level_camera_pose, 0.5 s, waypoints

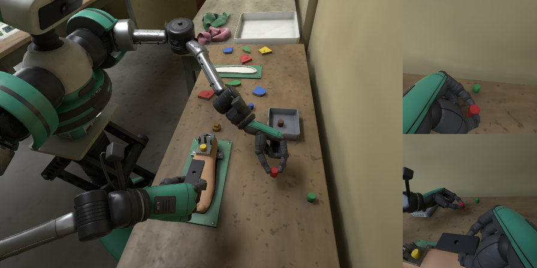R -73 450 306, 18 64 75, 97 0 -24, 14, tips 15 27 124, 15 67 125, 6 45 62, -10 43 56, -22 42 51. L 134 520 377, 2 69 -73, -100 -1 -3, 5, tips 15 -33 124, 16 -63 126, 6 -44 68, -10 -40 60, -21 -40 54. Base. Camera 595, -8 70 71, 99 11 0
R482612327518564575597500476014t500500500i500500500m500500500r500500500l500500500 L533630344502569427400499497005t500500500i500500500m500500500r500500500l500500500 B500500500

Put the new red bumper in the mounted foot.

R482612327518564575597500477000t504533487i506467485m500500501r500499500 L516613359496569428400500506000t501488497i501512496m500500496r500499496l500499497
